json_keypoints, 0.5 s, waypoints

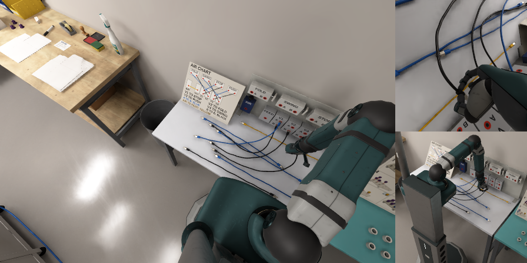R 553 -130 933, 34 -65 -68, 11 75 -65, 1, tips 15 36 105, 23 58 108, 6 45 62. Base. Camera -6 205 1846, 38 22 -90, 50 -86 0
{"arm": {"points": [511.4, -53.0, 1014.9, 551.6, -138.2, 939.9, 553.9, -122.6, 926.4], "thumb": [14.7, 36.1, 105.2], "index": [22.6, 58.5, 107.7], "middle": [6.4, 45.2, 62.1]}, "base": [0.0, 0.0, 0.000]}

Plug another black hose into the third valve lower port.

{"arm": {"points": [575.9, -54.2, 991.3, 623.9, -135.2, 916.3, 623.6, -120.5, 902.8], "thumb": [18.4, 48.1, 99.2], "index": [21.5, 44.7, 98.6], "middle": [6.5, 44.4, 62.6]}, "base": [0.1, 0.0, 0.000]}
